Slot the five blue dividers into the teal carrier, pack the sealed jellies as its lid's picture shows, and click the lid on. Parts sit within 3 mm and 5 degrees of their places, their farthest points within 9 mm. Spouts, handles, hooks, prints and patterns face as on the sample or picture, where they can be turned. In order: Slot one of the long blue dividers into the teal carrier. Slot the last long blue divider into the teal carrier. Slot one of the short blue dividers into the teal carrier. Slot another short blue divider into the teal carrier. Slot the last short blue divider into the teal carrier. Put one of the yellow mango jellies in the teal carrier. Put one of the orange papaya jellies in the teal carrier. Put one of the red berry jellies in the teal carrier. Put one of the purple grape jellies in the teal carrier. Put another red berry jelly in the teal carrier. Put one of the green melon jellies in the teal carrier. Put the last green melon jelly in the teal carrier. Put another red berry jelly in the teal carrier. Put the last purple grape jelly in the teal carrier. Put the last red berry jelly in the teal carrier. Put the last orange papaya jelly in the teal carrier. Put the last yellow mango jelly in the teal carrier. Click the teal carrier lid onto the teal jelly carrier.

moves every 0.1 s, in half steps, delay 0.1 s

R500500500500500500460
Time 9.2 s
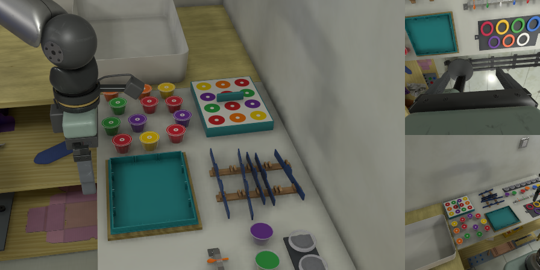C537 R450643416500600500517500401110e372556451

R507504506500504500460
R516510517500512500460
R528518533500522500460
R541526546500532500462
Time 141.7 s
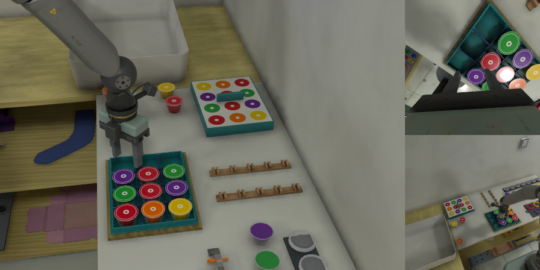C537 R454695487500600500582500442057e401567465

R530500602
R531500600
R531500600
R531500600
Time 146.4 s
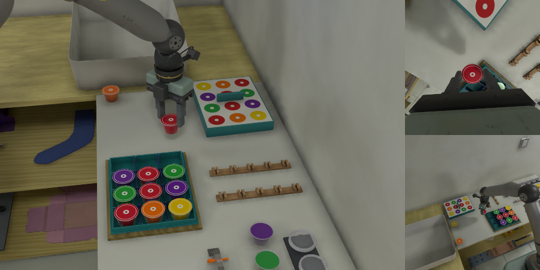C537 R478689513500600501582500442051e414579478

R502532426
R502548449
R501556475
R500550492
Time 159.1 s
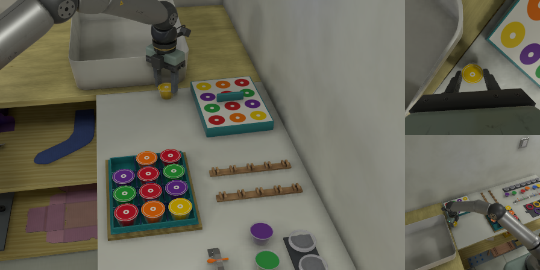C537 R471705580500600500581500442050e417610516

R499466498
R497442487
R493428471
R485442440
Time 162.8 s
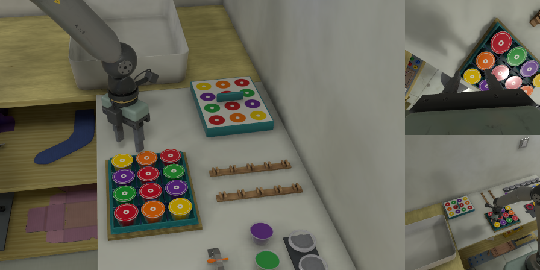C537 R458693501503600501576498435056e402569474

R574494580505524491500
R576496579505524491500
R576496579504524493500
R576496579504524493500
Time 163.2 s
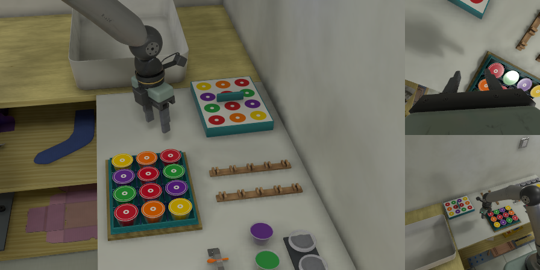C537 R472692516508600502564496424056e407575482

R576496579505524491500
R576496579505522491500
R574496578506522491500
R575496576506524491500
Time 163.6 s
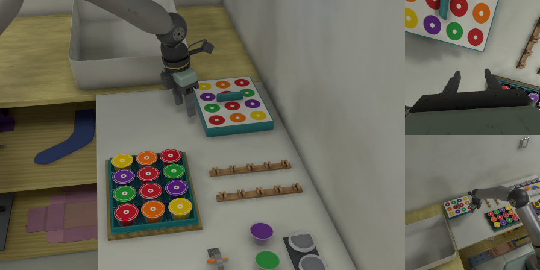C537 R489691534514599503549495413056e414586493

R576496577506524491500
R578498579506524491500
R578498577506524491500
R568502570508520492500
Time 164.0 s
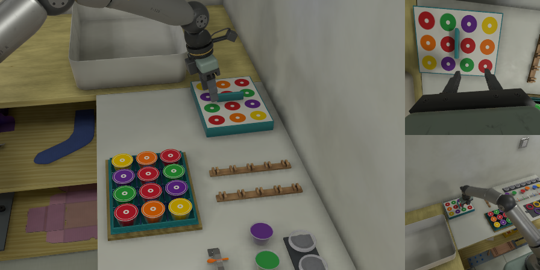C537 R505690551520598504532497405056e422602504

R555510556506516493500
R538514535504510495500
R519518515503504497500
R505508504
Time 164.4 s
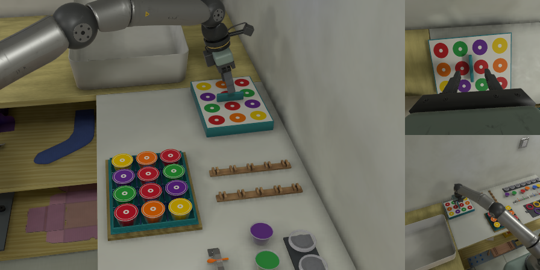C537 R517693563524597505520499402056e428624511

R502504501
hold
hold
R500498500
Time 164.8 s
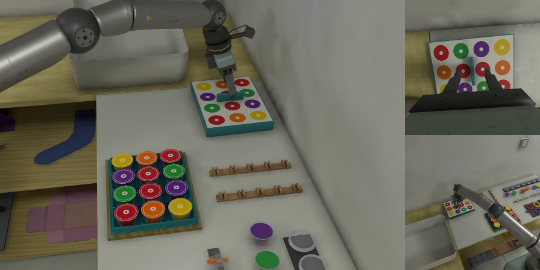C537 R518694564525597505520500402056e428626511

hold
R500502500500500500469
R500510500
R500522500
R500532500
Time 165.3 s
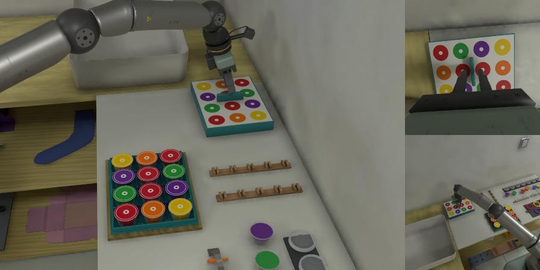C537 R518695564525597505520500402025e428626511

R498538499499500502500
R498532499
R500522500
R500508500
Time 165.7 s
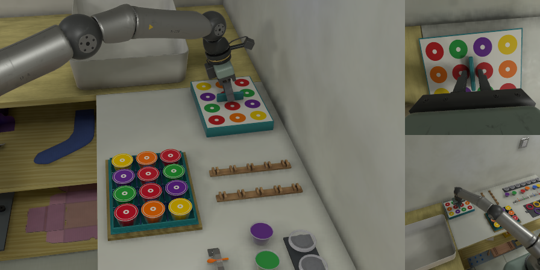C537 R518702564524597505520500402025e429629511

hold
hold
R500500500500500500474
hold
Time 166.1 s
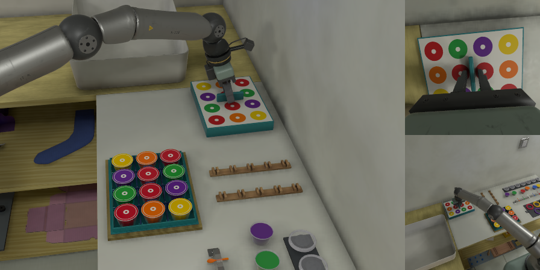C537 R518703564525597505520500402023e429630511

hold
hold
R500498500
R500484500
R501466498
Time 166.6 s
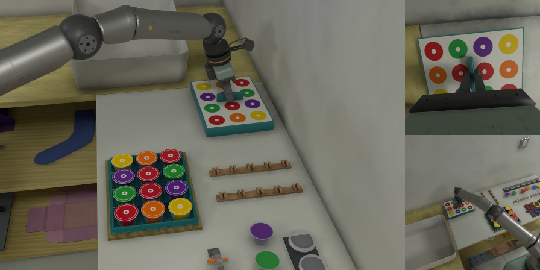C537 R518702564524597505520500402009e429629511

R495438488
R485424473
R471440448
R459470429
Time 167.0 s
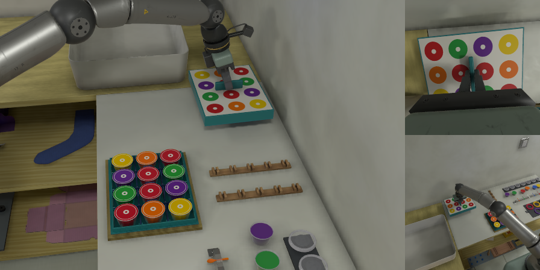C537 R515690560525597505520500402009e427619509

R452488417
R448496411
R447502407
R447502407499502502500
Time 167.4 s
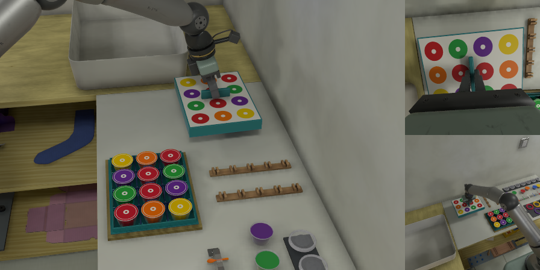C537 R505688541525597506520501402009e419595500

R449500407
R448500409
R448500409
R448500409498502499500
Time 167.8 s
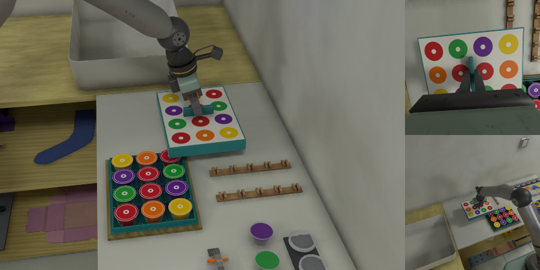C537 R492688518525597505519501402009e410578486

R449500407
R449500407499502502500
R449500407
R448500409
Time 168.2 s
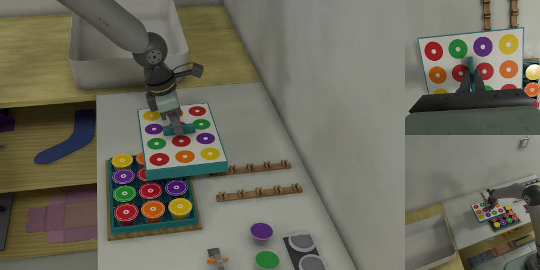C537 R482688500525597505518500402009e404572478

R450500410
R451502408500502500500
R456512419
R462526434
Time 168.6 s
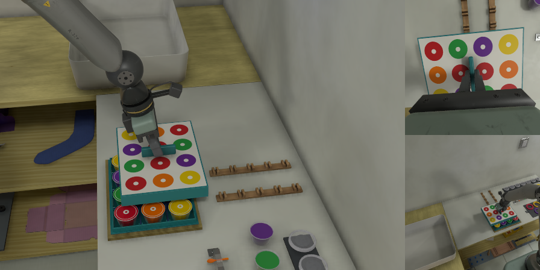C537 R471689480525597505517501401009e397566468

R478532461
R492526485
R499516498
R500508500
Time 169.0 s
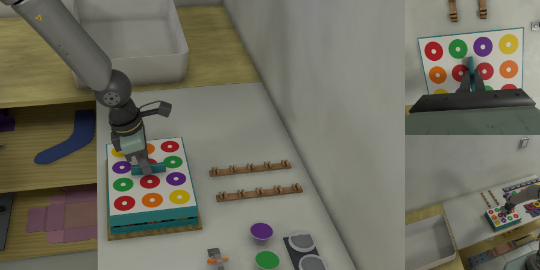C537 R467695473525597505517500401009e398566463

hold
hold
R502500501
hold
hold
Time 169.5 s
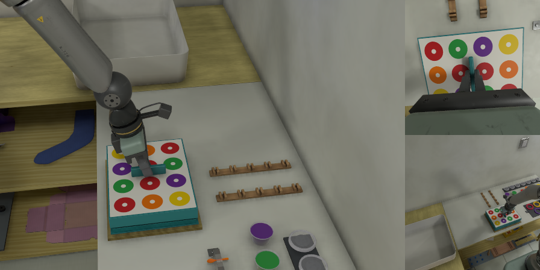C537 R467696473525597505517500401009e399566463

hold
R500502500
R500506500
R498512499
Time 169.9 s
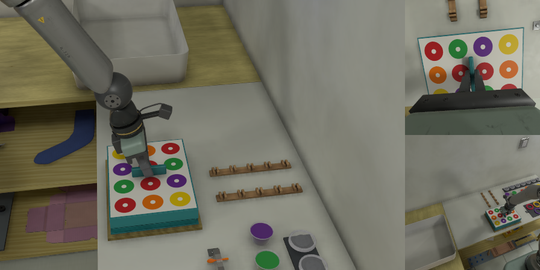C537 R467696473525597505517500401009e399566463

R498516499
R500514500
R500510500
R500506500
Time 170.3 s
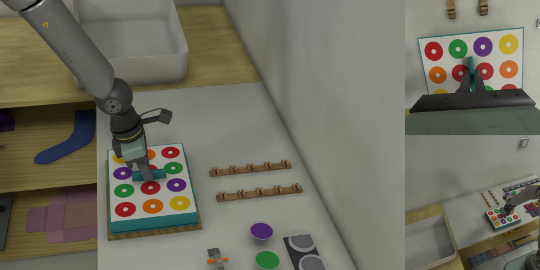C537 R467699473525597505517500401009e402568464

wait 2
R500510500
R500518500
R499526502
R500530500
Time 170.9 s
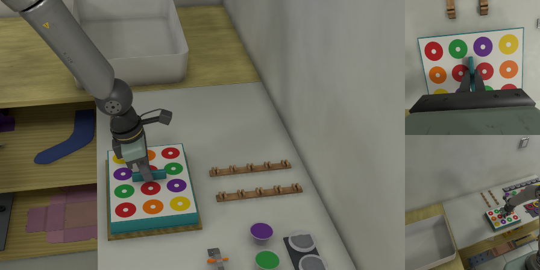C537 R467700473525597504517500401009e402568464

R500522500
R500512500
R500502500
R500496500
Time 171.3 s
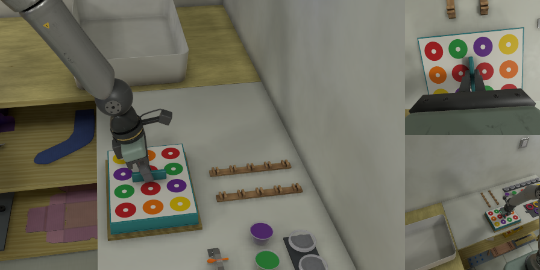C537 R467700473525597504517500401009e402568464

R500494500
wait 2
R500496500500500500531
hold
R498496499
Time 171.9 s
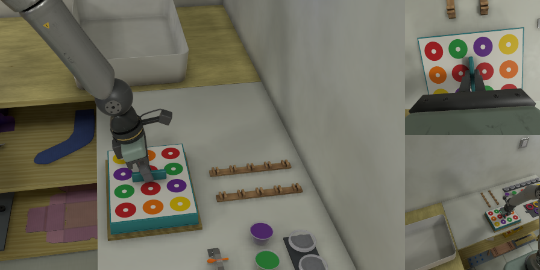C537 R467699473525597504517500401018e402568464

hold
R500492500
R500478500
R500456500499500504500
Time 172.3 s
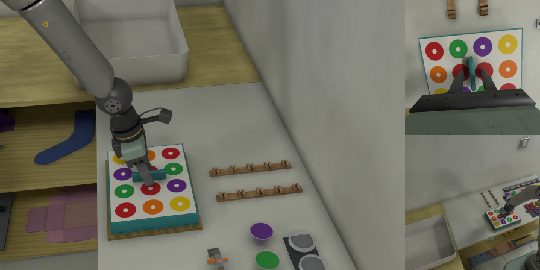C537 R467697473525597504517500401040e400567463

R500434500498500508500
R500424500498500516500
R500426500496500528500
R501440498494500531500
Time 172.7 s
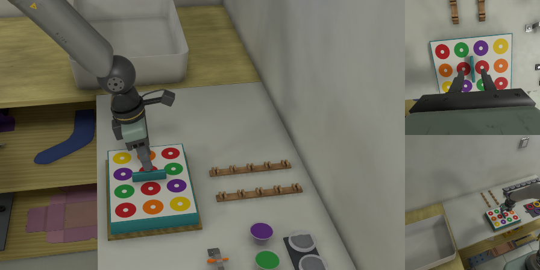C537 R467683473516599503517501401040e393563463

R501456498495500526500
R500474500498500516500
R500490500
hold
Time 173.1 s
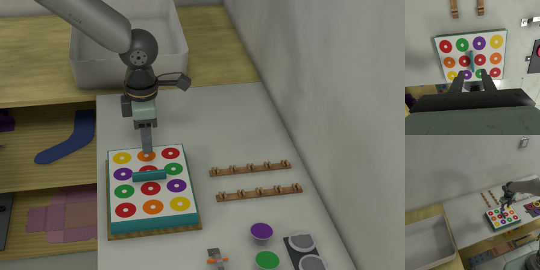C537 R467675473500600501517500401040e394564463

hold
hold
hold
hold
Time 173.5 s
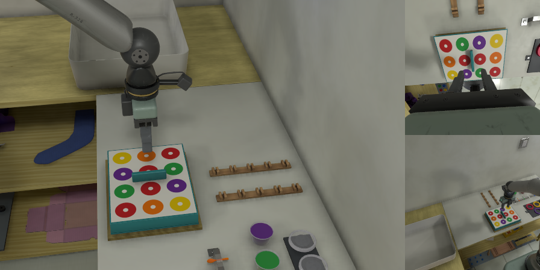C537 R467675473500600500517500401040e394564464

hold
hold
hold
hold
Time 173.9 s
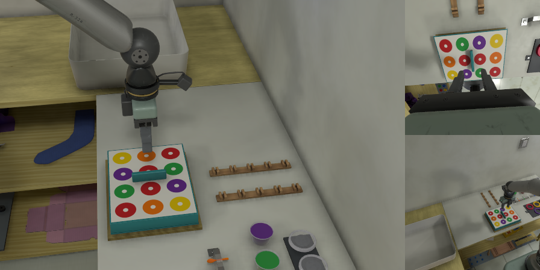C537 R467675473500600500517500401040e394564464

done
